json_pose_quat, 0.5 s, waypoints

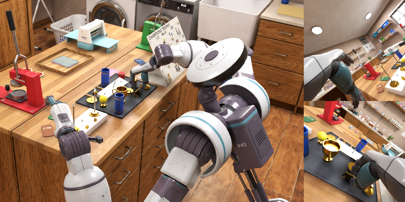R 681 -249 42, 0 -1 -100, 99 13 0, 7, tips 22 44 153, 33 71 154, 9 71 154. L 565 430 223, 69 -31 -66, -60 28 -75, 119, tips 21 14 152, 30 -130 154, 6 -130 154. Base. Camera -403 1302 1081, 47 -73 -51, -81 -58 8
{"right": {"position": [0.681, -0.249, 0.042], "rotation": [0.003, 0.659, 0.752, -0.001], "gripper": 0.007, "thumb": [0.022, 0.044, 0.153], "index": [0.033, 0.071, 0.154], "middle": [0.009, 0.071, 0.154]}, "left": {"position": [0.565, 0.430, 0.223], "rotation": [0.226, -0.492, 0.766, -0.347], "gripper": 0.119, "thumb": [0.021, 0.014, 0.152], "index": [0.030, -0.130, 0.154], "middle": [0.006, -0.130, 0.154]}, "base": [0.000, 0.000, 0.000]}

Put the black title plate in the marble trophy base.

{"right": {"gripper": 0.000, "thumb": [0.022, 0.051, 0.151], "index": [0.033, 0.066, 0.154], "middle": [0.009, 0.065, 0.153]}}
